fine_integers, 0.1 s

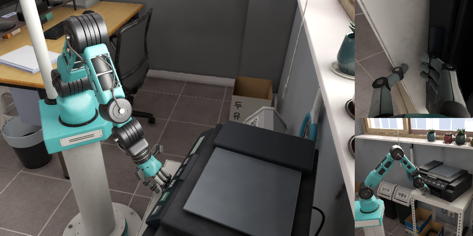R 197 -505 32, 30 -36 -88, 59 -66 47, 20, tips 0 -18 122, 19 16 123, 0 17 123, -19 17 123. Camera -21 -1130 795, 33 74 -59, 92 -40 0
19654,-50482,3184,25014,9474,2116,1951,0,-1766,12193,1934,1647,12296,0,1665,12314,-1935,1691,12302

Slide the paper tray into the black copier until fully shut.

19720,-50534,3177,25041,9483,2104,2795,0,-2066,12193,1935,2563,12505,0,2381,12415,-1935,2306,12403
